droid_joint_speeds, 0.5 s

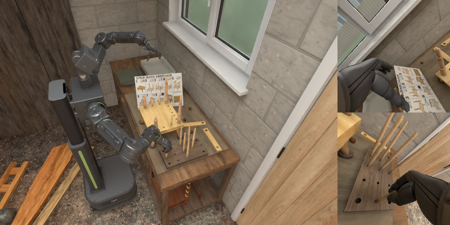R joints 96 73 -127 126 31 -67 104, 438 -335 133, -1 0 -100, 87 -49 0, 2, tips 12 31 105, 18 48 106, 3 45 106, -11 40 102, -23 41 92. L joints 137 48 -115 94 95 -72 44, 562 235 495, 0 0 -100, -100 0 0, 81, tips 13 10 103, 18 -89 104, 3 -90 105, -11 -90 102, -24 -88 86. Torso joints 715. Base. Camera 113 -1102 1243, 29 67 -68, 92 -38 2

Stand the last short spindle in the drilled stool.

[0.20, 0.14, 0.14, 0.15, 0.27, -0.17, -0.25, 1.00, 0.000, 0.000, 0.000, 0.000, 0.000, 0.000, 0.000, 0.000, 0.000, 0.000, 0.000, 0.000, 0.000, 0.000, 0.000, 0.00, 0.00, 0.00, 0.00, 0.00, 0.00, 0.00, 0.00, 0.000, 0.000, 0.000, 0.000, 0.000, 0.000, 0.000, 0.000, 0.000, 0.000, 0.000, 0.000, 0.000, 0.000, 0.000, 0.000, 0.000, 0.000, 0.000]
